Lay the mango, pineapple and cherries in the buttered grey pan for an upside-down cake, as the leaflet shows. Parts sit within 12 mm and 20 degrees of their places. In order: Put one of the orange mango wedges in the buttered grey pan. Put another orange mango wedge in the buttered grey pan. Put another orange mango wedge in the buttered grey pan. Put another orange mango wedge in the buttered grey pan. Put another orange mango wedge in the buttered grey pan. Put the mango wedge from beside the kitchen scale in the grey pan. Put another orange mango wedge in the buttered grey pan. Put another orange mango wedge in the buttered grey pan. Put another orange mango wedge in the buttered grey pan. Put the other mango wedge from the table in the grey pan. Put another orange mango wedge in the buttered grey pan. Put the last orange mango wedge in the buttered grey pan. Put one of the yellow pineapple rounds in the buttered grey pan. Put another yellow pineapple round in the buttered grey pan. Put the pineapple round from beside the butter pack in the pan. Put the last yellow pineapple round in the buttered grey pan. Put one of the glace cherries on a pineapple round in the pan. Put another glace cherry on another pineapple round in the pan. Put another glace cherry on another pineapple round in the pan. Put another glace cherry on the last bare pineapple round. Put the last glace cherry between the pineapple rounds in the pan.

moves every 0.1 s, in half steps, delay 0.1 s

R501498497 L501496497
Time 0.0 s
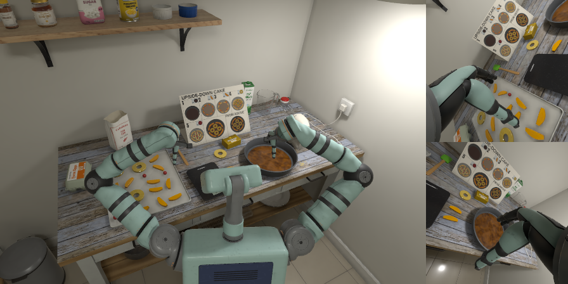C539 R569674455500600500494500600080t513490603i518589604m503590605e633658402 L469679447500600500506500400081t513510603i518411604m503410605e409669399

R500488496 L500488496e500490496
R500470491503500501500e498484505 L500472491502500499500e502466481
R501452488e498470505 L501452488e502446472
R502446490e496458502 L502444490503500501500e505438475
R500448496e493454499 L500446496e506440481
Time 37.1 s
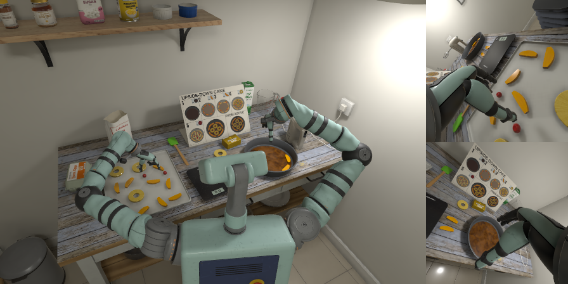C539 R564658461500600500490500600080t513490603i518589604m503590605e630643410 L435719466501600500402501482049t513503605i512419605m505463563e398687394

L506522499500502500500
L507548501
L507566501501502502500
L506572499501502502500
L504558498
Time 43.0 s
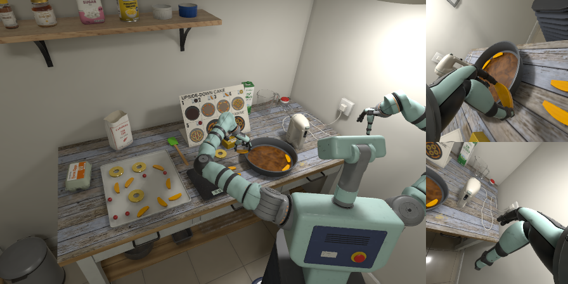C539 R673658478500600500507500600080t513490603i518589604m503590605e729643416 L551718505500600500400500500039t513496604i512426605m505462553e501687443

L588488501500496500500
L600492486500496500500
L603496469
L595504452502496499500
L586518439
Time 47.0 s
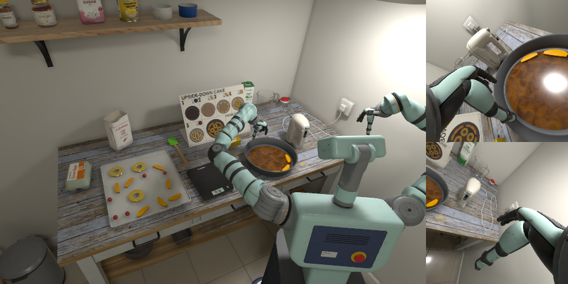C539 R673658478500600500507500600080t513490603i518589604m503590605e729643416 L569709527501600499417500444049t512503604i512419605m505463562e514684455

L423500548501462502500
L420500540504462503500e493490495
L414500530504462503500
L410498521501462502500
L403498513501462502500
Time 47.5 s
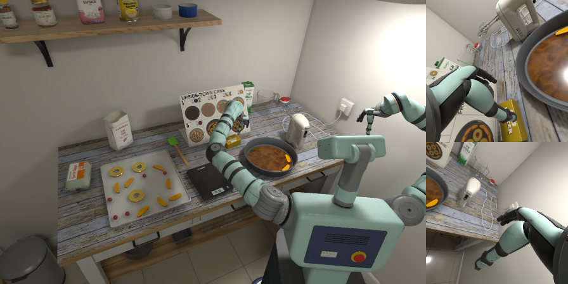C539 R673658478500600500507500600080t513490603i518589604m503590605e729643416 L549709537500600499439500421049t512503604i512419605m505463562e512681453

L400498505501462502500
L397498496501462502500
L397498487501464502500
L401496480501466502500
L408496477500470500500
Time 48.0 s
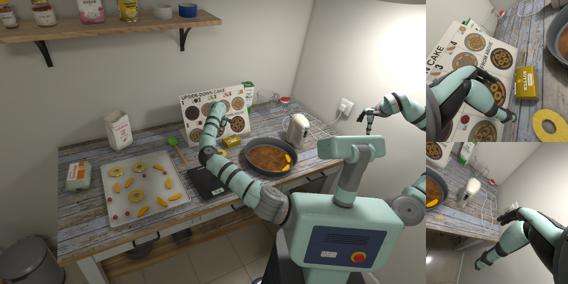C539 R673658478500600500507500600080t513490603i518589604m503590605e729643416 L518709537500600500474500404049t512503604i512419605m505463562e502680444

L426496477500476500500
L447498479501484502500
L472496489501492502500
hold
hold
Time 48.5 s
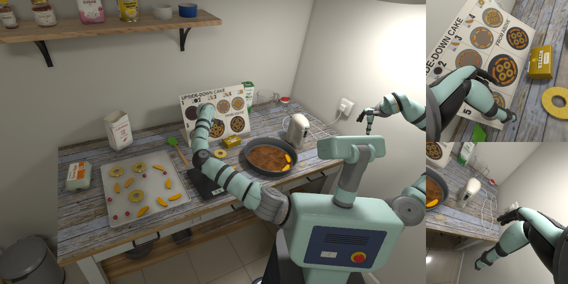C539 R673658478500600500507500600080t513490603i518589604m503590605e729643416 L505709534500600500487500401049t512503604i512419605m505463562e498679439

L503496496
hold
B500504508
B501511521
B502519534
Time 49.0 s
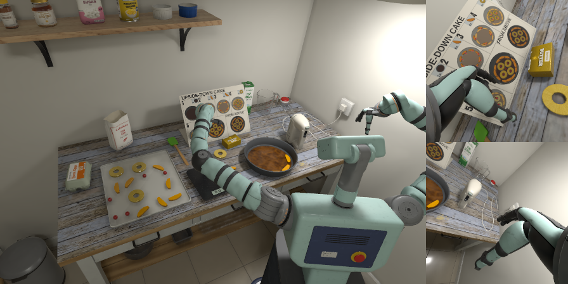C539 R671658479500600500506500600080t513490603i518589604m503590605e728643418 L502709532499600500488500401049t512503604i512419605m505463562e497679438

B502527547
B501533558
B501536565
B501539570
B501540571
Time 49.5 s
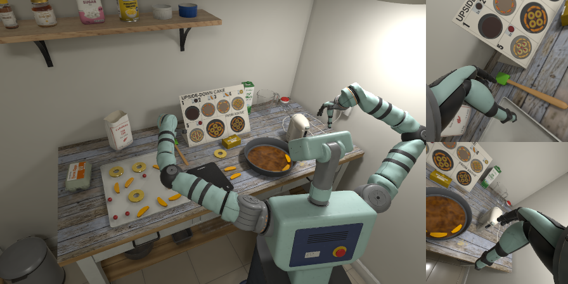C539 R622658490500600499482501598080t513490603i518589604m503590605e692643444 L446709502500600500512500401049t512503604i512419605m505463562e463679407

B502538569
B502535563
B501531555
B501525545
B501517532
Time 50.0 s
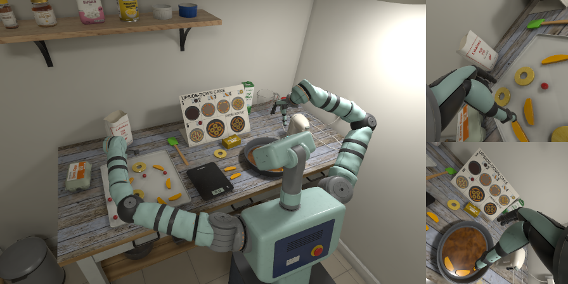C539 R575658489501600500460501592080t513490603i518589604m503590605e655643461 L401710461500600500534500406049t512503604i512419605m505463562e439679373

B501509517
hold
hold
hold
hold
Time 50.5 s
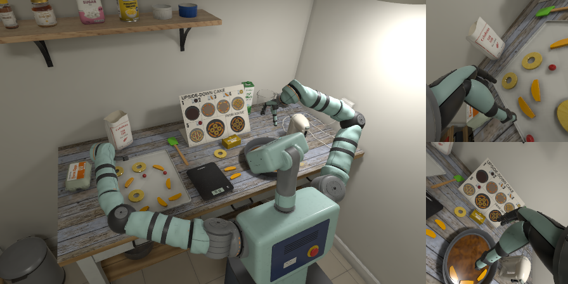C539 R571658489500600499458501591080t513490603i518589604m503590605e649643462 L397709455500600500537500407049t512503604i512419605m505463562e436679369

hold
hold
hold
hold
L504520498
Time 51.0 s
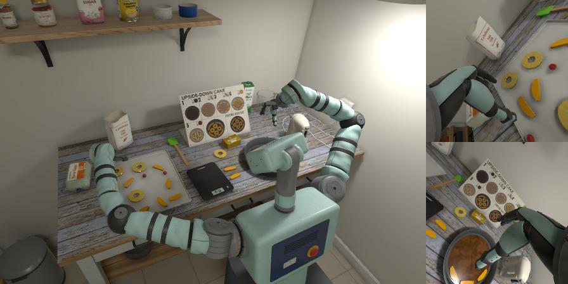C539 R570658489500600500458500591080t513490603i518589604m503590605e649643462 L396709455500600500537500407049t512503604i512419605m505463562e436679369

L500550496
L498572496
L498584496
L498584496
L502576499
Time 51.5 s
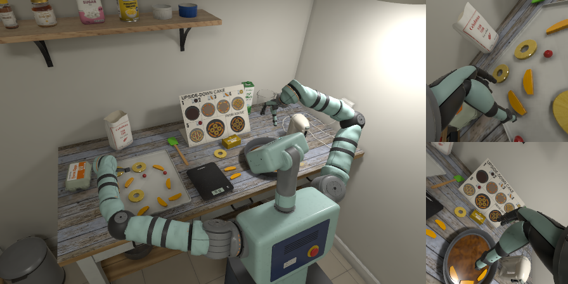C539 R570658489500600500458500591080t513490603i518589604m503590605e649643462 L395729455500600500537500407049t512503604i512419605m505463562e436686367

L504556498
L504536498
L504516498
L504502498
hold
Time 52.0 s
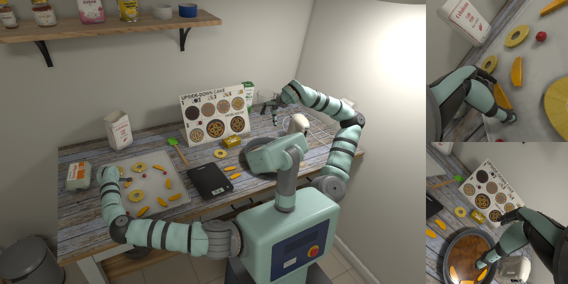C539 R570658488500600500458500591080t513490603i518589604m503590605e649643462 L396739455500600500537500407049t512503604i512419605m505463562e436691367

Lt500497500i500504500
Lt500494500i500506500
Li500506500
Lt500495500i500506500
Lt500499500i500502500
Lt500495501i500506501m500500499
Lt500491501i501509501m500500497
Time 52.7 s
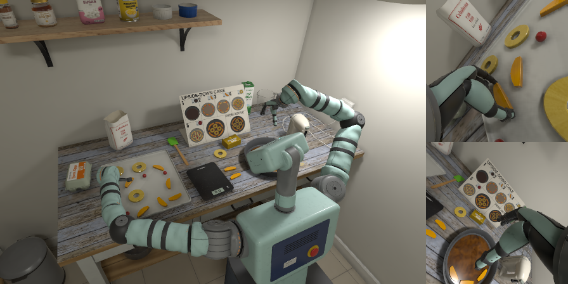C539 R570658489500600500458500591080t513490603i518589604m503590605e649643462 L396739455500600500537500407042t513498604i512424605m505463562e436691367

hold
Lm500500497
L502490499m500500497
L502480499
L504466498t501492500m500500497
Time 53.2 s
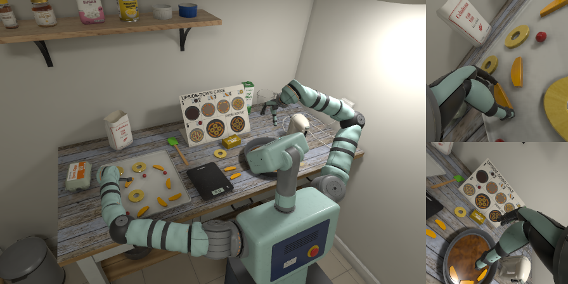C539 R570658489500600500458500591080t513490603i518589604m503590605e649643462 L396738455500600500537500407040t512497605i513426606m505463558e436690367

L505452497500502500500
L513436489500506500500
L526426480500510500500m500500498
L548432467500520500500
L570446456500530500500
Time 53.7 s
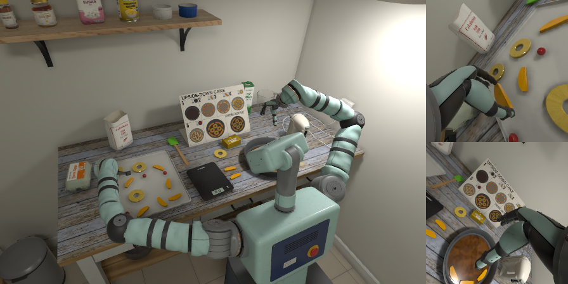C539 R570658489500600500458500591080t513490603i518589604m503590605e649643462 L400723452500600500531500405039t513496605i513426606m505463555e436682360

L581462457500534500500m500499498
L585476464499534498500e509468455
L587488477498536496500
L588494487500536496500
L588496496501536497500
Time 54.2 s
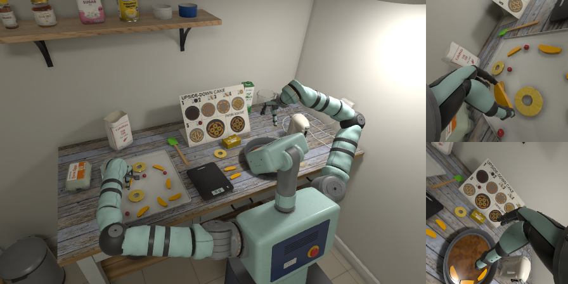C539 R570658488500600500458500591080t513490603i518589604m503590605e649643463 L419717443499600500503500400040t513496605i513426606m505462553e437675349

L590498506499536498500
L591500517499536498500
L587502526499534498500
L576508531499530498500
L561510528500524500500
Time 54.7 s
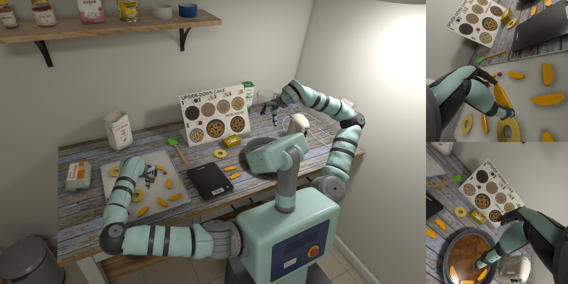C539 R570658488500600500458500591080t513490603i518589604m503590605e649643463 L445717447499600500467500406040t513496605i513426606m505462553e436678354

L534506514502514499500
hold
L504496498
hold
hold
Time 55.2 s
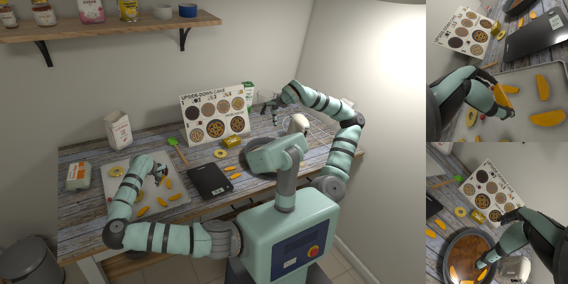C539 R570658488500600500458500591080t513490603i518589604m503590605e649643462 L451719450500600501459500409040t513496605i513426606m505462553e436680357

B501498494
B502495482
B503491470
B504488459
B504485449
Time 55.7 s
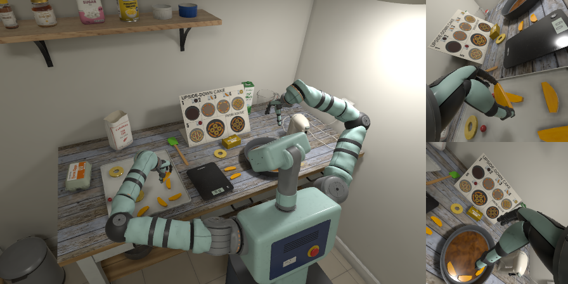C539 R580658490501600500464500593080t513490603i518589604m503590605e660643458 L459719460500600501453501412040t513496605i513426606m505462553e439680371

L504496498 B505482440
B506480433
B506478428
B506477425
B507477425
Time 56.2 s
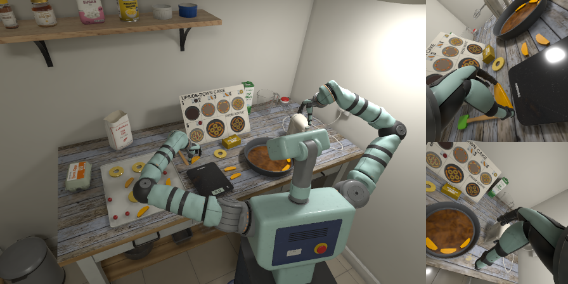C539 R621658492500600500488501599080t513490603i518589604m503590605e692643440 L496719492500600500433500426040t513496605i513426606m505462553e455680413

B506478426
B506479430
B506481436
B505483444
B504486454
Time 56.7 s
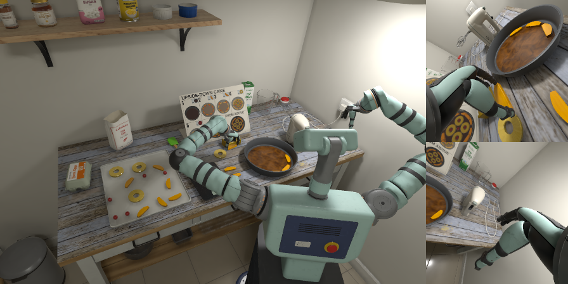C539 R664658482500600500515500599080t513490603i518589604m503590605e717643414 L544719516500600500415500447040t513496605i513426606m505462553e481680449

B503489465
B502493476
B501497488
hold
hold
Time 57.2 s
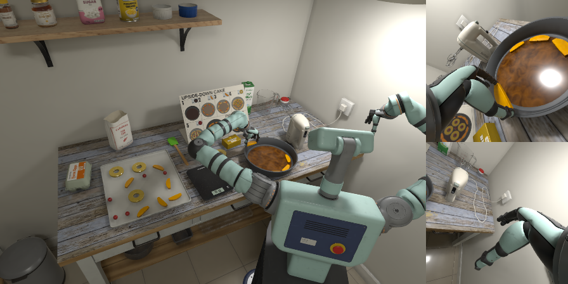C539 R680658475500600500524500597080t513490603i518589604m503590605e724643405 L563719521500600500411500455040t513496605i513426606m505462553e491680458

hold
hold
hold
L517488507500508500500
L532482520500516500500
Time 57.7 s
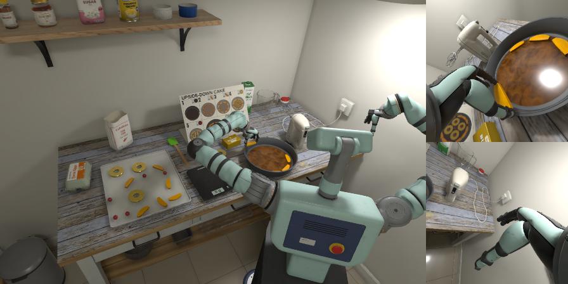C539 R679658476500600500524500597080t513490603i518589604m503590605e723643406 L563719521500600500410500456040t513496605i513426606m505462553e492681460

L550486533501522502500
L564494542501528502500
L575502547500532500500
L578512548502534499500
L567538540502530499500
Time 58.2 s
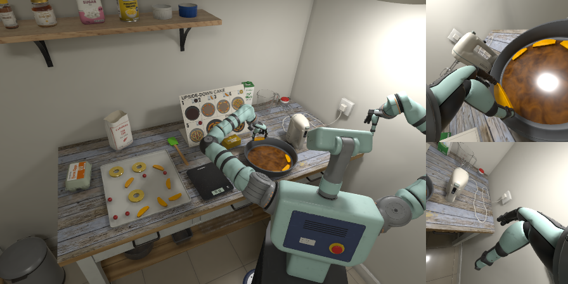C539 R679658476500600500524500597080t513490603i518589604m503590605e723643406 L577717531500600499403500477040t513496605i513426606m505462553e507687474

L551566530503524501500
L529574517503514501500
L512570505
L500556500
L498538496
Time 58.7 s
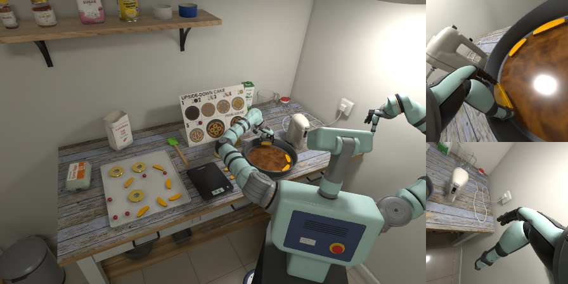C539 R679658476500600500524500597080t513490603i518589604m503590605e723643405 L589736538500600500400500495040t513496605i513426606m505462553e522699482

L498516496
L499502498
hold
hold
Lt501495500i500506500
Lt500498500i500502500
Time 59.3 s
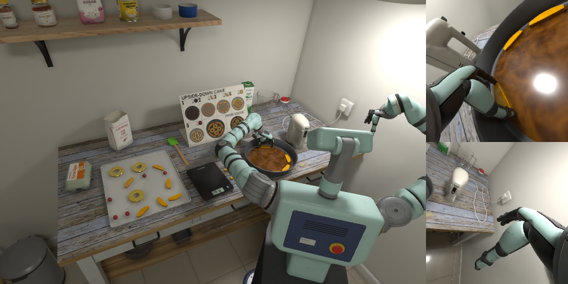C539 R679658476500600500524500597080t513490603i518589604m503590605e723643405 L589739538500600500400500495040t513496605i513426606m505462553e522700481

Lt500501500i500499500
Lt500501500i500498500
Lt500502500i500498500
Lt500502500i500498500
Lt500503500i500497500
Lm500500501
Li500497500m500501504
Lt500501500m500500505
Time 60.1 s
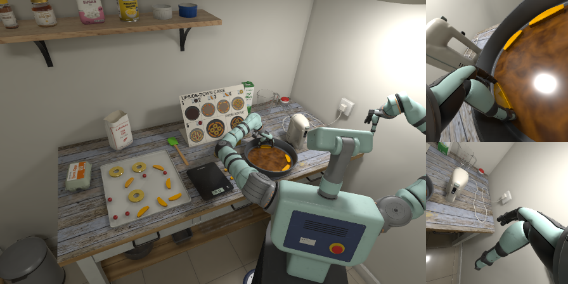C539 R679658476500600500524500597080t513490603i518589604m503590605e723643405 L588739538500600500400500495047t513501605i513421606m505462554e522700481

L501494497m500500505
L501476497m500500505
L498456496t499498500i500502500m500501505
L499440494500492500500t499492500i500507500
L503432487500482500500t500489500i500511500
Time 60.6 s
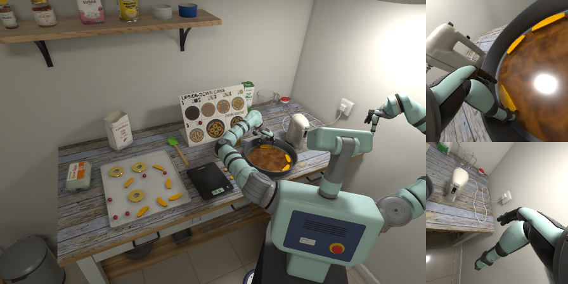C539 R679658476500600500524500597080t513490603i518589604m503590605e723643405 L589731538500600500400500493044t513499605i513422606m505463562e521696481

L503442483500474500500t500489500i500510500
L504458480499468498500t500490500i500510500e474468488
L503472479499464498500t500491500i500509500
L501476479500464500500t500500499i500503500
L502480481500464500500t501495499i501507499m500500498
